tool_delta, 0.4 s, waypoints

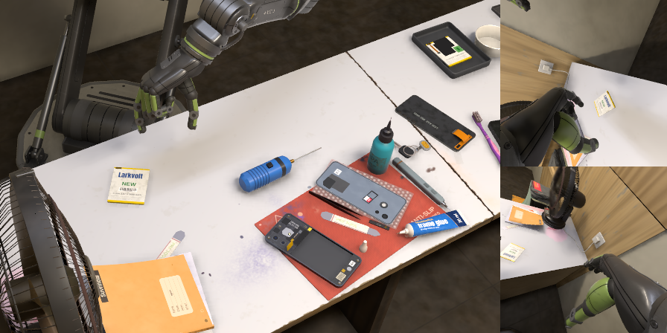R -381 763 1020, 0 100 0, -24 0 -97, 96, tips 15 -12 123, 21 106 124, 4 106 125, -13 107 122, -28 104 102. L -88 936 898, 7 91 -40, 99 -1 16, 48, tips 15 -4 124, 15 -90 125, 6 -44 74, -10 -40 66, -22 -39 60. Camera 1065, 5 76 65, 100 -6 0

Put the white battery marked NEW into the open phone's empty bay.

R500500500500500500500 L501432568510492520500t500500500i500500500m500500500r500500500l500500500
